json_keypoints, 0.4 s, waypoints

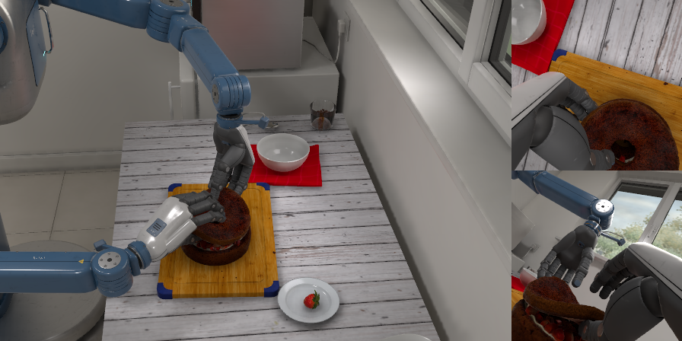R 587 -430 124, 67 52 -52, 41 33 85, 53, tips 21 28 177, 30 102 178, 6 102 178, -18 104 174, -40 103 156. L 641 -330 120, -43 -52 -74, -47 -58 67, 53, tips 21 -28 177, 30 -105 178, 6 -100 178, -18 -100 173, -41 -103 156. Camera 567 -1673 1145, 10 81 -57, 99 -11 1
{"right": {"points": [506.8, -492.8, 187.3, 572.6, -442.1, 93.4, 602.3, -418.0, 155.4], "thumb": [21.0, 27.6, 176.9], "index": [30.1, 101.8, 178.3], "middle": [5.7, 101.8, 177.7], "ring": [-17.8, 104.2, 173.6], "little": [-39.8, 102.9, 156.2]}, "left": {"points": [692.4, -267.9, 208.8, 624.0, -350.7, 144.0, 658.3, -308.8, 95.2], "thumb": [21.0, -28.5, 176.9], "index": [29.6, -105.1, 178.4], "middle": [5.6, -100.4, 177.8], "ring": [-17.6, -99.7, 173.1], "little": [-40.7, -102.7, 156.4]}}

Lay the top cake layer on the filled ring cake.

{"right": {"points": [499.9, -506.9, 193.6, 562.1, -458.6, 92.6, 598.9, -429.5, 169.0], "thumb": [21.1, 18.0, 176.2], "index": [30.1, 109.2, 177.9], "middle": [5.7, 109.2, 177.6], "ring": [-17.8, 109.0, 172.8], "little": [-39.2, 113.2, 155.5]}, "left": {"points": [696.6, -254.5, 214.6, 625.3, -340.7, 153.8, 665.2, -291.8, 97.0], "thumb": [21.0, -24.2, 176.3], "index": [29.5, -109.5, 177.9], "middle": [5.6, -111.1, 177.8], "ring": [-17.6, -109.5, 172.6], "little": [-39.4, -112.1, 155.0]}}
